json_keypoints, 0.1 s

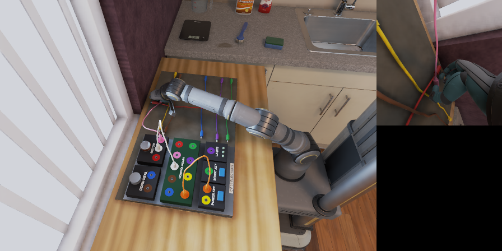R 650 -143 917, -8 -50 -86, 99 -15 0, 11, tips 14 23 90, 14 56 92, 5 37 62. Base. Camera 436 521 1623, 9 -61 -79, -99 -14 -1
{"arm": {"points": [659.8, -82.9, 1020.7, 635.3, -140.5, 917.2, 665.7, -145.3, 917.2], "thumb": [14.4, 22.9, 90.4], "index": [14.3, 56.0, 91.6], "middle": [5.4, 36.6, 62.1]}, "base": [0.0, 0.0, 0.000]}

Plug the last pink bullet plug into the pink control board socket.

{"arm": {"points": [660.0, -83.4, 1013.3, 635.5, -141.0, 909.8, 665.8, -145.8, 909.9], "thumb": [14.7, 22.7, 90.3], "index": [14.3, 56.7, 91.1], "middle": [5.4, 36.8, 61.5]}, "base": [0.1, 0.1, 0.000]}
